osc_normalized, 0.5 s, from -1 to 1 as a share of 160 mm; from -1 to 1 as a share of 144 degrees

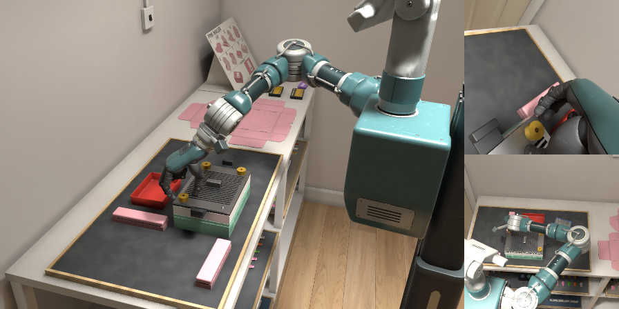R 509 38 117, -1 -1 -100, 84 55 -1, 40, tips 15 19 124, 24 74 125, 6 74 125, -10 40 66, -21 39 59. Base. Camera 20 855 743, 35 -81 -48, -91 -41 2

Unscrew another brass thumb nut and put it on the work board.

[-0.006, 0.001, -0.027, -0.001, -0.005, -0.425, 0.41, 0.000, 0.034, -0.001, 0.000, -0.045, 0.000, 0.000, -0.045, 0.000, 0.000, 0.000, 0.000, 0.000, 0.000, 0.000, 0.000, 0.000, 0.000]
